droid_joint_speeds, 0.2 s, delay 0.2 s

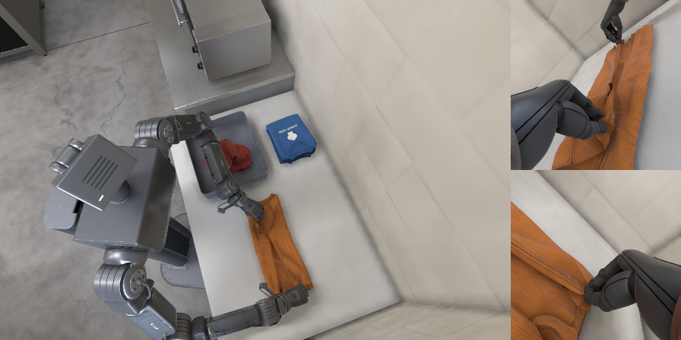R joints 13 30 -23 88 42 -38 -13, 559 -200 31, 23 11 -97, 86 44 26, 0, tips 14 32 105, 18 39 104, 6 40 106, -11 38 102, -23 40 92. L joints 10 42 -62 120 -12 -48 54, 383 62 38, 24 -13 -96, -85 45 -27, 0, tips 12 -33 105, 17 -44 106, 2 -41 105, -10 -38 102, -23 -40 91. Torso joints 803. Base. Camera 450 -215 1208, -7 39 -92, 100 6 -5

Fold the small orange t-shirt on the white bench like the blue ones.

[0.00, 0.00, 0.00, 0.00, 0.00, 0.00, 0.00, 0.65, -0.002, -0.033, 0.005, 0.002, 0.027, 0.000, -0.003, 0.033, -0.001, 0.003, 0.017, -0.009, 0.007, 0.015, -0.002, 0.00, 0.00, 0.00, 0.00, 0.00, 0.00, 0.00, 0.64, 0.001, 0.042, 0.005, 0.001, -0.041, -0.001, 0.005, -0.028, 0.000, -0.001, -0.019, -0.001, 0.001, -0.015, 0.001, 0.000, 0.000, 0.000, 0.00]
